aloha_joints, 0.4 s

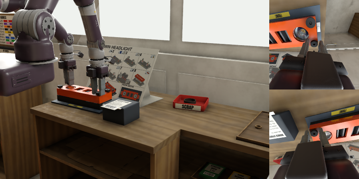R joints -2 36 37 85 -1 22 -165, 454 -175 94, 0 0 -100, 22 98 0, 35. L joints -14 59 21 56 1 43 165, 562 64 93, 1 -1 -100, 47 88 0, 35. Torso joints 851. Base. Camera -675 -856 470, 88 39 -27, 40 -92 -1
[-0.241, 1.036, 0.359, 0.980, 0.010, 0.751, 2.885, 0.37, -0.040, 0.637, 0.639, 1.476, -0.009, 0.387, -2.874, 0.37, 0.851, 0.000, 0.000, 0.000]

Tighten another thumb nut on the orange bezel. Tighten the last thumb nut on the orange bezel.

[-0.242, 1.041, 0.355, 0.975, 0.007, 0.758, 2.913, 0.37, -0.038, 0.640, 0.636, 1.472, -0.003, 0.392, -2.903, 0.37, 0.851, 0.000, 0.000, 0.000]
